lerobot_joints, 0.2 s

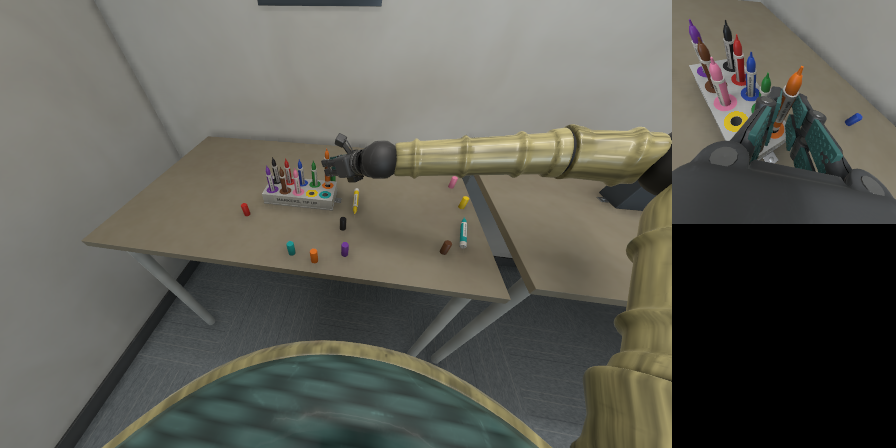R joints 107 34 74 119 -137 -39 70, 746 118 129, 61 61 -50, 71 -71 0, 17. Torso joints 449. Base. Camera 130 11 518, 68 10 -72, 14 -99 0
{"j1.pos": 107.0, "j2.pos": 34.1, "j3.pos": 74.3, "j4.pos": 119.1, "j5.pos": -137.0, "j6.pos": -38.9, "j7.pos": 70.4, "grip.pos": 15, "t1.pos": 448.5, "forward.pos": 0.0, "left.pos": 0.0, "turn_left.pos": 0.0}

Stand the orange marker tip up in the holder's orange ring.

{"j1.pos": 106.1, "j2.pos": 34.2, "j3.pos": 74.3, "j4.pos": 119.3, "j5.pos": -138.3, "j6.pos": -39.0, "j7.pos": 70.8, "grip.pos": 0, "t1.pos": 448.4, "forward.pos": 0.1, "left.pos": 0.0, "turn_left.pos": 0.0}
